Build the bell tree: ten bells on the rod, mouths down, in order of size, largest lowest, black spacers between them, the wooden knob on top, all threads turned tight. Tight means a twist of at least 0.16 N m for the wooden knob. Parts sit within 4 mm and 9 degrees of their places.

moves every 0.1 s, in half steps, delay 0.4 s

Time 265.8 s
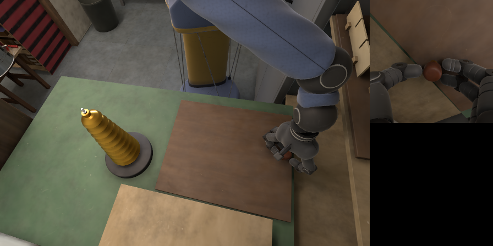C561 R564667302508600498444507583032t500473658i515527660m485527660e474533366

Rt500499500i500499500m500495500
Rt500500499i500499499m500499500
Rt500504497i500497498m500498498
Rt500508496i500495497m500497497
R502496502t500505498i500496498m500497498
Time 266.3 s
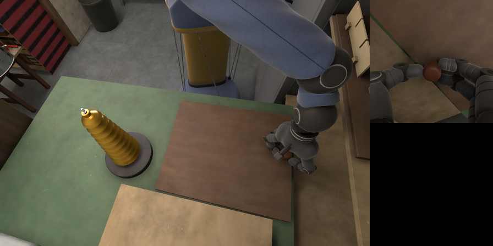C561 R564667302508600498444507583023t500475659i515521660m485521660e474533366

R500484502t500505499i500495499m500495499
R493468503
R476446508500498500500t500506498
R456430511i500494498m500494498
R433428512t500507497m500494497
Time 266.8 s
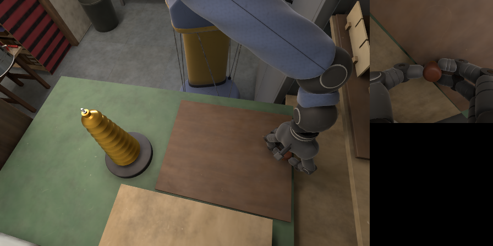C561 R564666302508600498444507583021t500476657i515520659m485520659e474533366

R422432508i500493497m500493497e437454525
R416436507502498500500t500508497i500493497e435454528
R416438507502496500500
R414438509e424476521
R414438507500498502500e420488518
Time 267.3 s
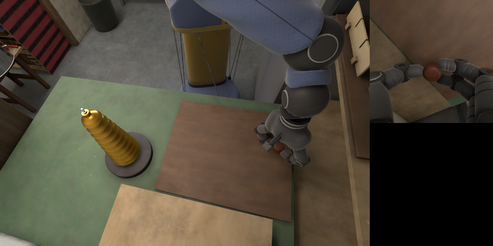C561 R552651304509600497444507582021t500476658i515520660m485520660e463523370

R412438507500498502500
R414438509502496502500
R414438509
R414438507502498502500e431492526
R414438507e432496524
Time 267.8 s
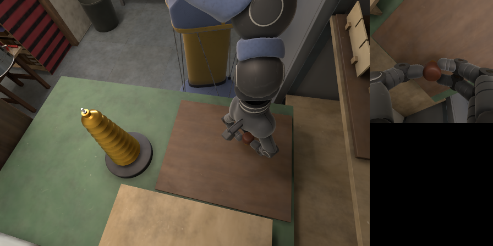C561 R528634305509600497442508581020t500477658i515519660m485520660e441513378

R412440507502498500500e442484534
R414438507502496502500e442490532
R416436509e443502526
R416438507500498502500e450492533
R414438507
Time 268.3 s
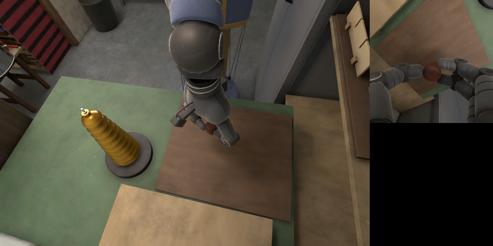C561 R503618307509600498440507580020t500477658i515519660m485520660e421507388

R414436507502498502500
R416438509502498502500
R414438507502498502500
R414438507500496502500e482476540
R414440507e491466545
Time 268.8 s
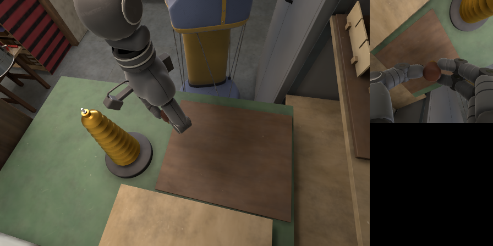C561 R478601309509600498438508578020t500477658i515519660m485520660e404503399

R414446509502498502500e496468542
R414460509e489482533
R416480507
R422492506500500502500m500492496
R438498507
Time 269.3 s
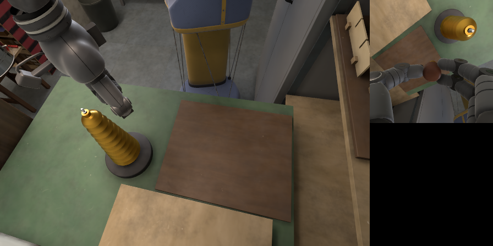C561 R453585311510600498436508576020t500477658i515519660m485520660e396496413

R467500505
hold
R506496503
hold
hold
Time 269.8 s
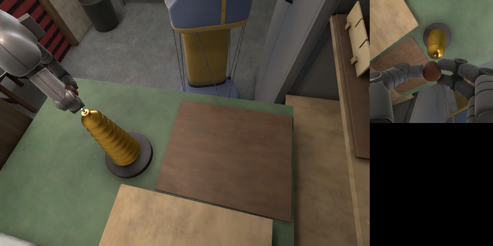C561 R432582312510600499436507576020t500477658i515519660m485520660e389494421

hold
hold
R502502502501500504500
R502508500503500509500
R504516501503500507500
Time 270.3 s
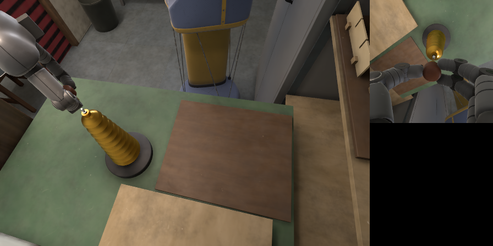C561 R432582312509600499436507576020t500477658i515519660m485519660e389494421

R504522503
R499520504
R499516504
R504510503
R506504501
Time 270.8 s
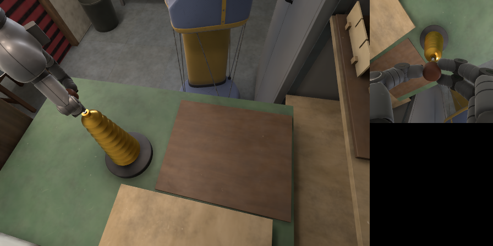C561 R432585312505600501435503576020t500477658i515519660m485519660e392493419

R504504503
R502504502
R502502502
hold
hold
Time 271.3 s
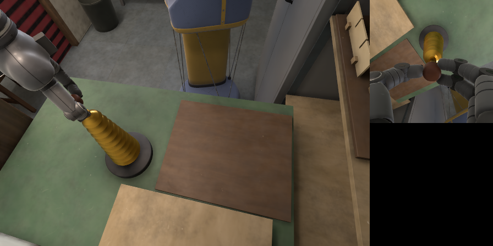C561 R432589312505600501435503576020t500477658i515519660m485519660e390496418

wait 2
R501500504
R501504504500502500500
R502502502500516500500
R502498502500532500500e495508495
R502498502500538500500
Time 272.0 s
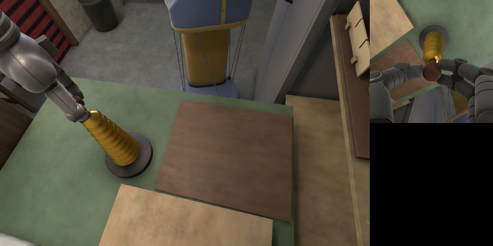C561 R432590312505600501435503576020t500477658i515519660m485519660e390496417

R502498502500538500500
R502498502500538500500
R502498502500538500500
R502498502500540500500
R502498502500540500500
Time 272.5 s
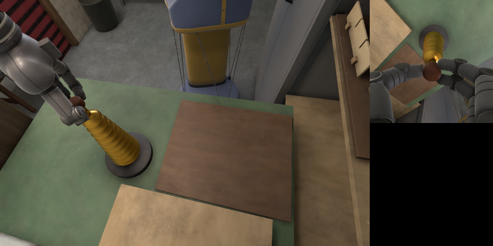C561 R432591312505600499452503588020t500477658i515519660m485519660e388498418

R502498502500538500500
R502498502502538500500
R502498502502538500500e499508492
R502498500500538500500
R500498502500538500500
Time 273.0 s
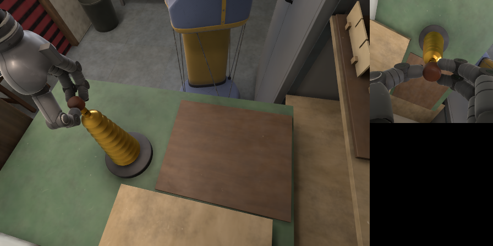C561 R432591312504600497487503599020t500477658i515519660m485519660e385501417

R500498502500538500500e495508495
R502498502500538500500e508490503
R502498502500538500500e510488504
R502498502500538500500
R500498502500538498500
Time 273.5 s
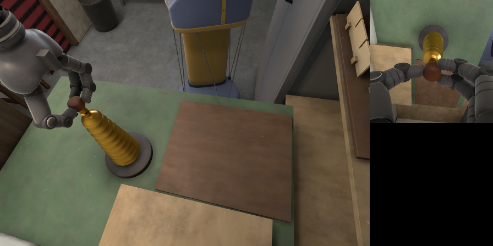C561 R432591312503600496524503597020t500477658i515519660m485520660e383503416

R500498502500538498500
R500498502500538500500e501506494
R502498502500538500500t500507498
R502498502500538500500e509496497
R500498502500538500500e514486502
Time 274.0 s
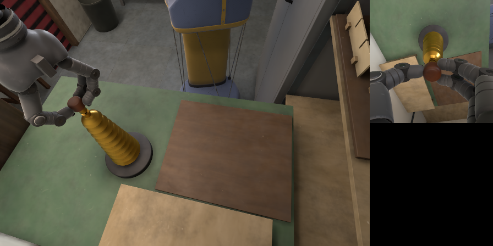C561 R432591312502600496557503582020t500477658i515519660m485520660e384502417

R502498502500536500500
R502498502500538500500
R500498502500538498500e499508492
R502498502500538498500
R502498502500538500500
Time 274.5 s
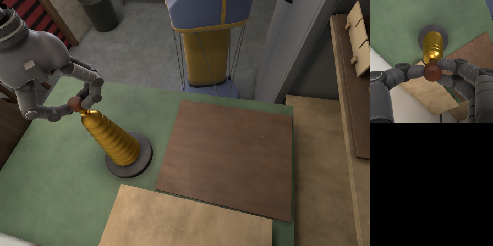C561 R431591312500600495583503555020t500477658i515520660m485520660e385500417

R502498502500538500500e505500491
R502498502500538500500e516486500
R502498502500538500500
R502498502500538500500e505502493
R502498502500538498500
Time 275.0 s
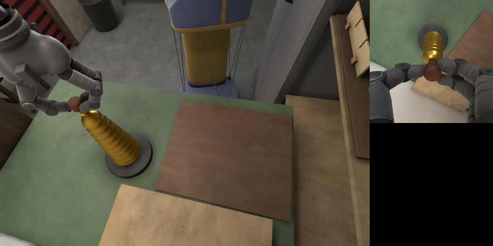C561 R431591312499600495598502522020t500478658i515520660m485520660e385501416

R502498502500538498500
R502498502500538500500e507502491
R502498502500538500500e520486499
R502498502500538500500
R502498502500538500500e505502491
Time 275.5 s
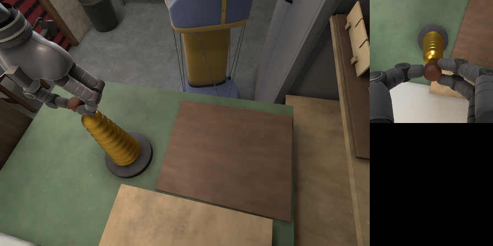C561 R431591312497600496599502485020t500477658i515520660m485520660e387499416

R500498502500538498500
R502498502500538498500
R502498502500538500500e507502491
R502498502500538500500e520486499
R502498502500538500500
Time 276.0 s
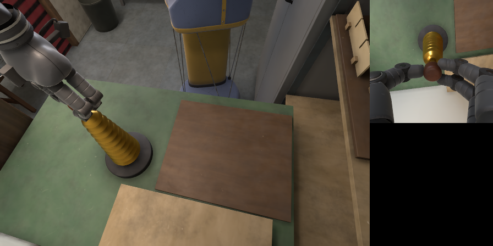C561 R431591312496600497587502450020t500477658i515520660m485520660e390498416

R502498502500538500500t500504499i500494498m500493497e504504490
R500498502500536500500t500502499i500498499m500498499
R500498502500534500500t500499500i500501500m500501500
R500500502500522500500t500498500i500502500m500502500
Rt500497500i500503500m500503500
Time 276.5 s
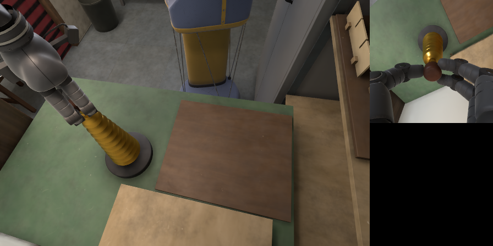C561 R431591312495600499562502422020t500477658i515520660m485520660e392497415

R502498502t500496500i500504500m500504500
Rt500492500i500509499m500508500
Rt500494500i500509499m500507500
Rt500497500i500505500
R505494505
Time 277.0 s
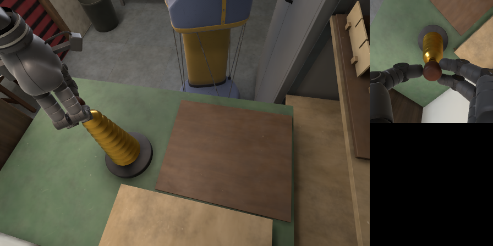C561 R431591312495600500542502409025t500475658i515523660m485522660e391498414

Ri500499500m500501500
Ri500499500
hold
hold
R504496503499500494500
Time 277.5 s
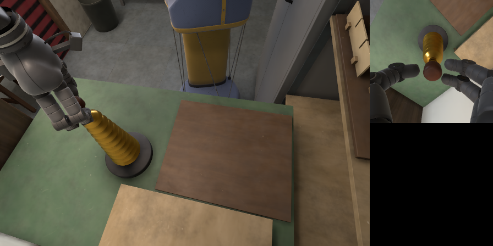C561 R431591313495600500542502409040t500468658i515531660m485530660e391498414

R506496501500494490500e485508506
R502498502499458494500e504490511
R504496503498420498500
R506496503498404500500e519480509
R504496503500402502500
R502496502500404502500
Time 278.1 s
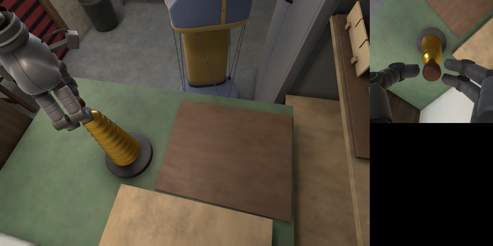C561 R432591312500600500548500412040t500468658i515531660m485530660e390498415

R502498502498406500500e500500498
R500496502498406500500e493508495
R500498502500406500500e497508493
R504498503500408500500e501504492
R506496503498406502500e501504494
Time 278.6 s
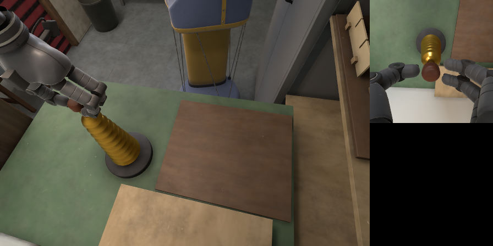C561 R432591312500600500599500483040t500468658i515531660m485530660e395492419

R504494503498406502500e501504494
R502496502500406502500e501506492
R502498502500408500500e499506492
R504498503500408500500e499504494
R504496503498406500500e501504494
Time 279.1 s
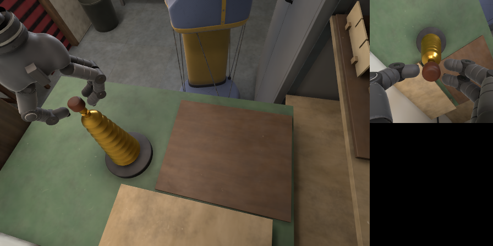C561 R432591312500600500573500568040t500468658i515531660m485530660e394492419

R504496503498406502500e501504494
R504496503498406502500e499506494
R504496503500406500500e499506492
R501498504500408500500e499506492
R502498502498406502500t500505500i500495500m500495500e499504494
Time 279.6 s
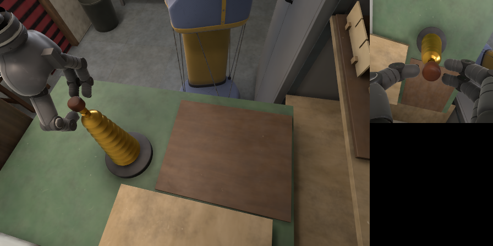C561 R432591312501600500492500600040t500468658i515531660m485530660e395492419

R504496503498406502500e501504494
R503496505500408500500i500495500m500495500e501504494
R503496505500406500500t500503500i500495500m500495500e499506494
R504496503500406500500i500495500m500495500e499506494
R502498502500408502500t500502500i500495500m500495500e499504494
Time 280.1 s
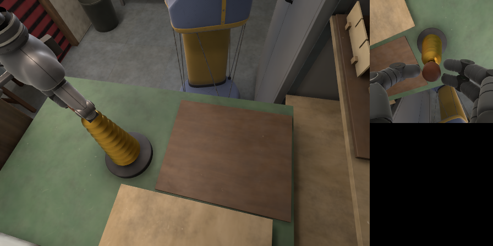C561 R432591312500600499417500555035t500471658i515528660m485528660e395492419

R502498502498410502500t500503500i500495500m500495500e499504494
R504496503500440500500t500499500i500495500m500495500
R503496505500478500500t500500499i500499500m500499500
Rt500504498i500497498m500498498
R504498503500500500500t500508497i500495497m500495497
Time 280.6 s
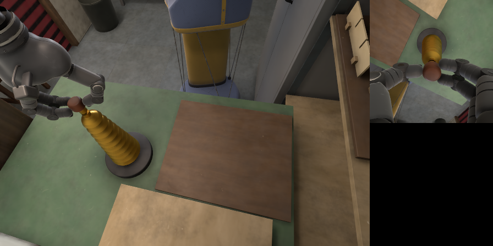C561 R432591312500600500405500469024t500474659i515521660m485521660e395492419

Ri500494497
R504496503500504500500t500506498
R504496503500534500500e478526482
R502496502500574500500m500494498
R502496502500594500500t500506497i500493497m500493497
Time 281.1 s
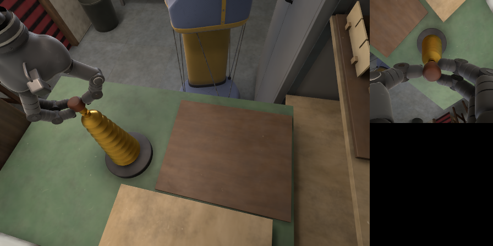C561 R432591312500600500412500452021t500476658i515520660m485519660e395492419

R504496503500598500500t500507497i500493497
R502496502500598500500t500508497m500493497
R502496502502596500500e490522484
R502496502502594500500i500493497
R504496503500594500500
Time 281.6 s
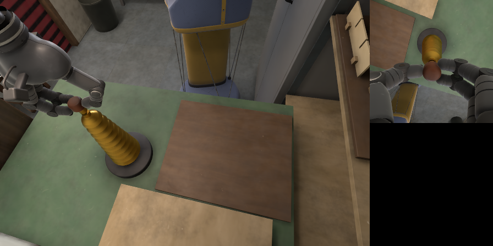C561 R432591312500600499400500506020t500476658i515520660m485519660e390497416

R501496504500594498500e488520488
R501496504500594498500e495512491
R501496504502594500500e501506492
R501496504502594500500e503504492
R502498502500594500500e501504494
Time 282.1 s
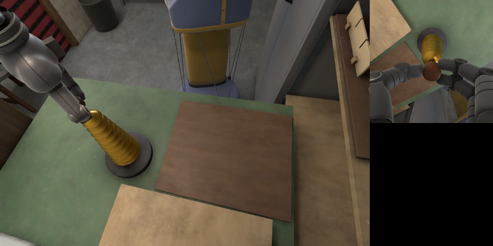C561 R432591312500600500444500583020t500476658i515519660m485519660e386503413

R501498504500594500500e501504496
R501496504500594500500e501504494
R501498504500594500500e501504494
R501498504500594500500e499506494
R503496505502594498500e501506492
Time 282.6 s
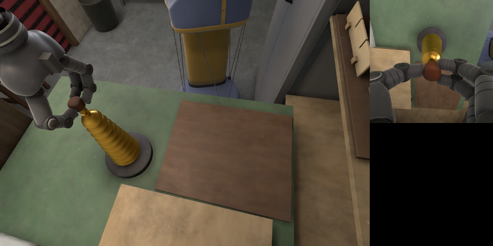C561 R432591312500600500531500595020t500476659i515519660m485518660e385503413

R503498505500592498500e499506494
R503498505500594500500e499506496
R503496505500594500500e501506494
R503498505500594498500e499506494
R503498505500592498500e499504496
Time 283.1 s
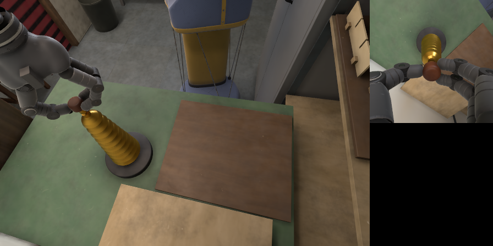C561 R432591312500600500594500533020t500476658i515519660m485518660e385503413

R503496505500594498500e499504494
R503496505500594500500e499506494
R503498505500592500500e499506494
R504498503500594498500e499506494
R504498503500594498500e499506494
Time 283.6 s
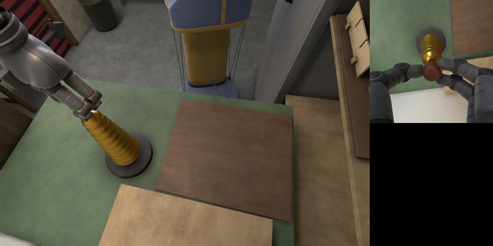C561 R432591312500600500585500447020t500476658i515519660m485519660e385503413

R504498503500594500500e499506494
R504498503500592500500t500506497i500495497m500495498e499506494
R504498503500592500500t500502499i500498499m500499499e499506496
R504498503500592500500t500499500i500501500m500501500e499504496
R504498503500562500500t500498500i500502500m500502500
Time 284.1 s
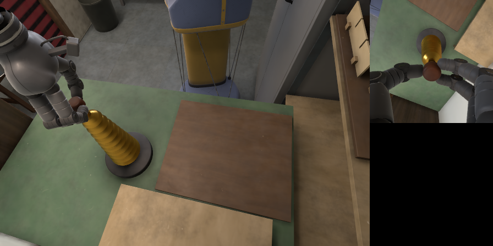C561 R432591312500600500510500400020t500476658i515519660m485519660e385504413

Rt500497500i500503500m500503500
Rt500495500i500505500m500505500
R502496502500500500500t500493500i500508500m500509500
Rt500497500m500507500
Rm500504500
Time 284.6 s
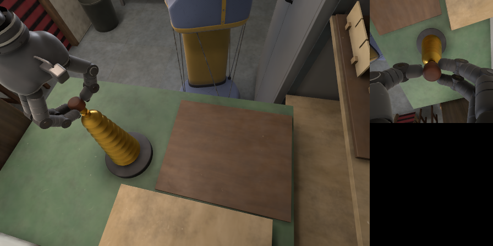C561 R432591312500600500441500419024t500474658i515521660m485521660e385504412

R503496505500496500500
R504496503498466500500e511486508
R504498503498430500500e519476511
R503496505500410500500
R504496503500406500500e516486504
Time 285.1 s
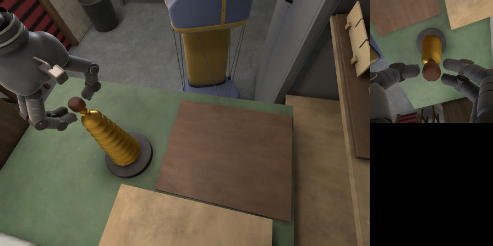C561 R432591312500600500442500419037t500469658i515529660m485529660e385504412

R502498502498406502500
R502496502498404502500e517482509
R502496502500404500500
R504496503500404500500e519482505
R504496503498406500500
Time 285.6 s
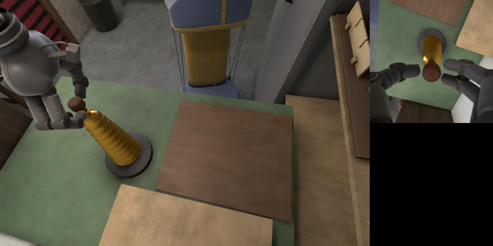C561 R432591312500600500510500400037t500469658i515529660m485529660e389499415

R502496502498408502500e508494501
R502498502498406502500e503502496
R502498502500406500500e501504494
R502496502500406500500e501504494
R504496503498406502500e501504494
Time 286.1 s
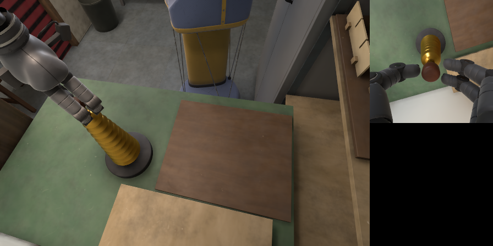C561 R432591312500600500585500447037t500469658i515529660m485529660e394493419

R504496503498406502500e499504494
R503496505500408500500e499506492
R502496502500406500500e501506492
R502498502500406502500e501506492
R504496503498408502500e501504492
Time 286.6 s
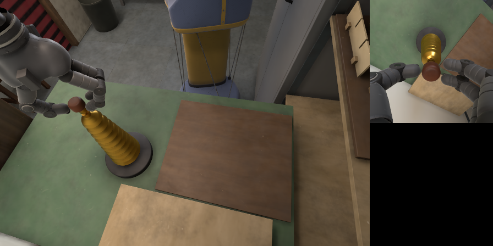C561 R432591312500600499594500535037t500469658i515529660m485529660e394492419

R504496503498408500500e499504494
R504496503500406500500e501504494
R504498503500406502500e501504492
R504498503498406502500e499506494
R502496502498408500500e499506496
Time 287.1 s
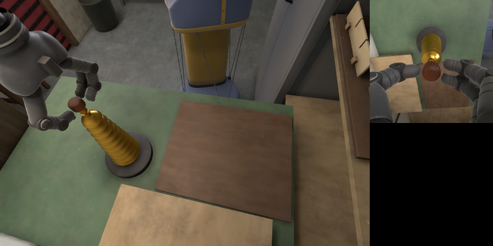C561 R432591312500600500530500595037t500469658i515529660m485529660e395492419

R501496504500406500500t500503500i500499500m500499500e501504494
R503496505500408502500t500507500i500495500m500495500e501504492
R504498503498408502500e499506492
R504498503498406500500i500495500m500495500e499506494
R502496502500406500500t500497500i500495500m500495500e499504494
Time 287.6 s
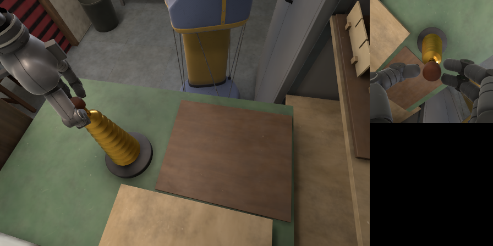C561 R432591312500600500443500582037t500469658i515529660m485529660e395492419

R501496504500408500500i500495500m500495500e499504492
R503496505500408500500i500495500m500495500e499506494
R504498503498406502500i500498500m500499500e499506494
R504496503498434502500t500504499i500498499m500499499
R504496503500472500500t500507498i500496498m500497498
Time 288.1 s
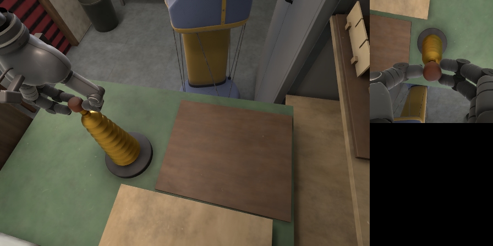C561 R432591312500600500400500507026t500474659i515522660m485522660e395492419

Rt500509496i500493496m500494496
Rt500507497m500494497
R504496503500502500500t500507497i500492497m500492497
R504496503500532500500e482524483
R504496503500572500500
